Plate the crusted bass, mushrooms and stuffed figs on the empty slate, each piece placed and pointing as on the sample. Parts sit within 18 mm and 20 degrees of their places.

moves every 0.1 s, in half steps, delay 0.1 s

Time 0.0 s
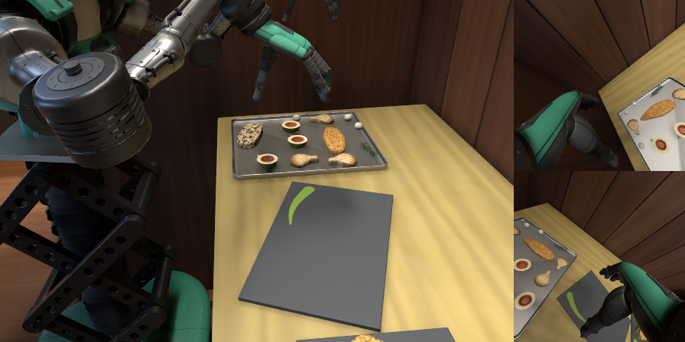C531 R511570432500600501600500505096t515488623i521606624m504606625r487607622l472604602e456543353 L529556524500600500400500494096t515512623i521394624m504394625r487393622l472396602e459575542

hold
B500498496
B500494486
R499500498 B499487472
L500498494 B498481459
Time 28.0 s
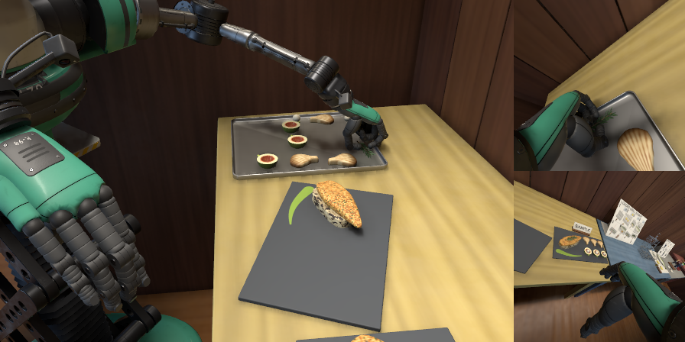C531 R458570326500600501586500448096t515488623i521606624m504606625r487607622l472604602e363542299 L558625476501600500402501481005t517466606i517435608m506457574r490460566l479461560e465556521

Lt500504499i500502499m500500499l500500499
Lt501501499i501503499m500500497r500499498l500500498
L496512500t501497499i501505499m500500497r500500497l501500497
Lt501496499i501506499m500500497r500500497
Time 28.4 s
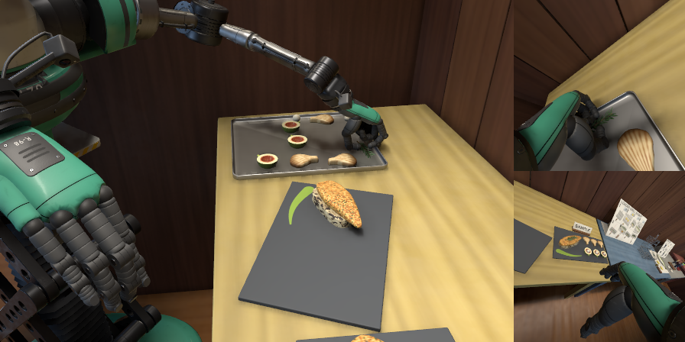C531 R458570326500600501586500448096t515488623i521606624m504606625r487607622l472604602e363542299 L558625476502600500402502481006t518468605i518436607m506457572r490460564l479461558e465556521

Lt500496499i501506498m500500497r500500497l501500497
L496510500t500498499i500503499l500500498
L496504500t500499500i500501500m500500501r500500501l500500501
L494500500t500501500i500499500
L489500500t500502500i500499500m500500502
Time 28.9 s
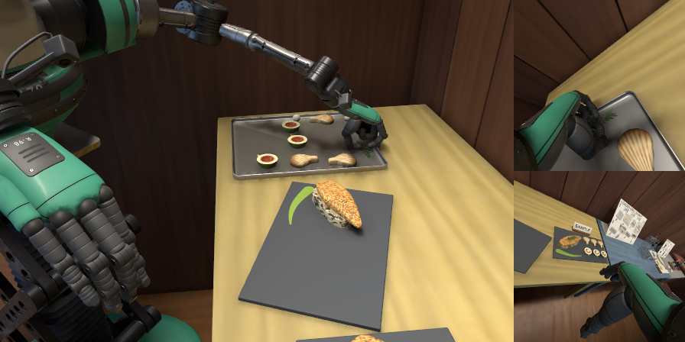C531 R458570326500600501586500448096t515488623i521606624m504606625r487607622l472604602e363542299 L558625476501600500402501481005t518467605i518437607m506457570r491460563l479461556e465555521

L487504499i500499500
L486506497
L488508496t500498501i500502501m500500503r499500503l500500502
L493504499t500496501i500504501
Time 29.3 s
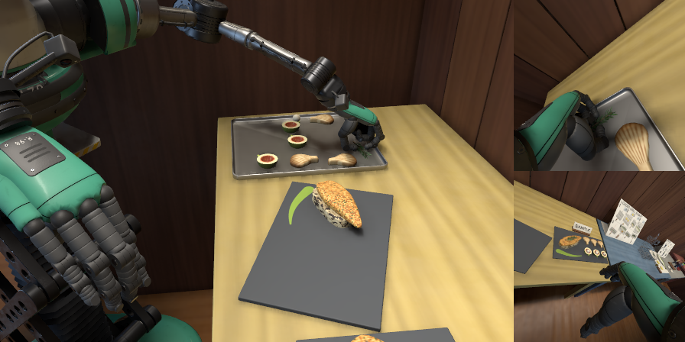C531 R458570326500600501586500448096t515488623i521606624m504606625r487607622l472604602e363542299 L555626476500600500402500481007t518468605i518435607m506457571r491460564l479461557e465554521

L496502500t500498501i500500501
L496504500t500500499i500502498r500500499
Lt500498498i501504497m500500498r500500497l500500498
Lm500500497
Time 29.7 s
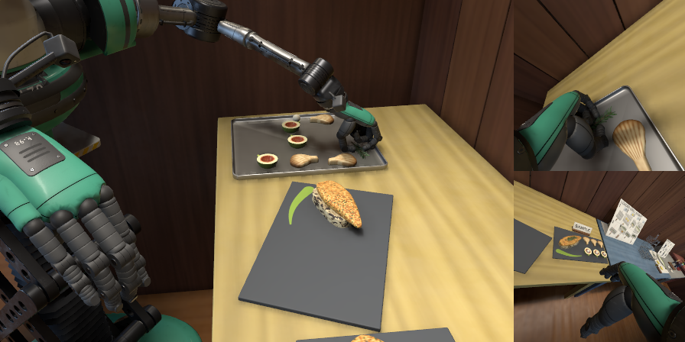C531 R458570326500600501586500448096t515488623i521606624m504606625r487607622l472604602e363542299 L554626476501600500402500481006t518467606i518436608m506457574r490460566l479461559e465554522

Lm500500497r500500497l501500497
Lm500500497r500500497
Li500503500m500500497l500499498
L500498500r500499498
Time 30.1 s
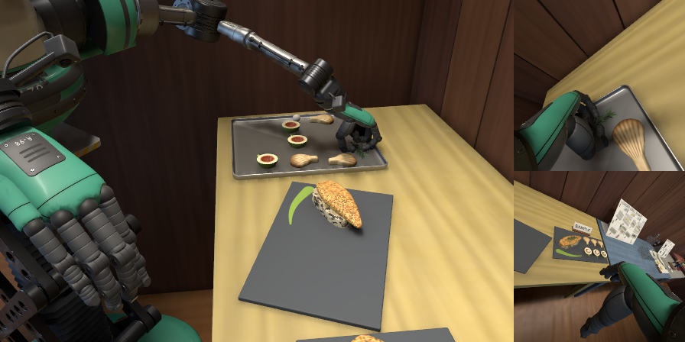C531 R458570326500600501586500448096t515488623i521606624m504606625r487607622l472604602e363542299 L554626476500600500402500481005t517467605i518436607m506457569r490460561l479460555e465554522

L500480500
L500454500
L498426494500498500500t501497499i501504498m500499499r500499499l501500499
L493414481t501496499m500499498
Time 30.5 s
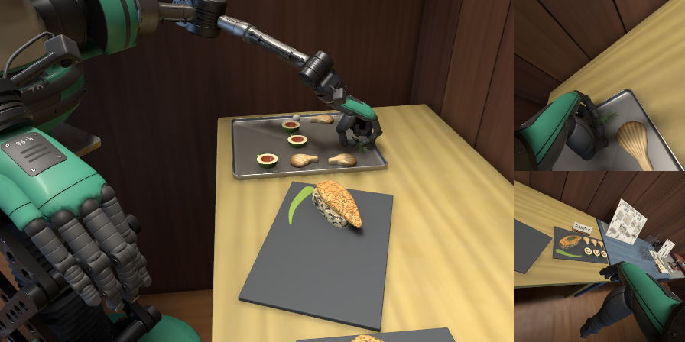C531 R458570326500600501586500448096t515488623i521606624m504606625r487607622l472604602e363542299 L554620476500600500402500481005t517467605i518437608m506457568r490459560l478460555e465551523

L482430451500496500500t501495499i501505498m500499498r500499498l500499498
L471460421501496502500t501494498m500499497r500499498e517530478
L465484402501494502500i501506498r500499498l500499498
L464494400500494500500t500494497m500500498r500499498
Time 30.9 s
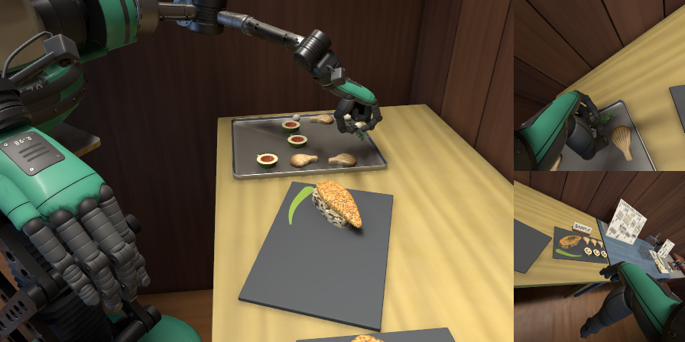C531 R458570326500600500586500448096t515488623i521606624m504606625r487607622l472604602e363542299 L550608464500600500402500478005t518467606i518437607m506455565r490458558l478459553e466550522

L462502401500494500500
L462500401500494500500m500500499l500500499
L462500399500494500500
L462500401500494500500
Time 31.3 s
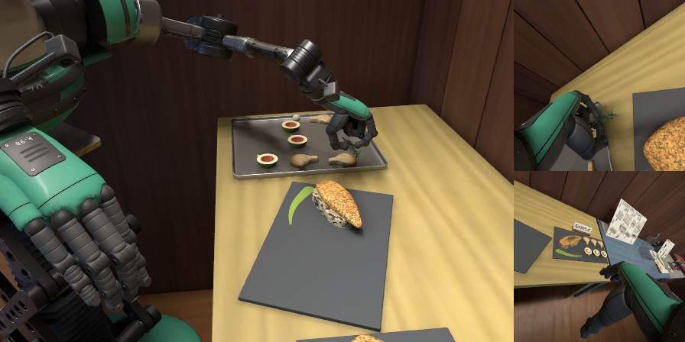C531 R458570326500600500586500448096t515488623i521606624m504606625r487607622l472604602e363542299 L542608441500600500404500473005t518467606i518437608m506455563r490457557l478458551e473566507

L462500401500494500500
L461500403500494500500
L466500416500494500500e518524428
L477500436
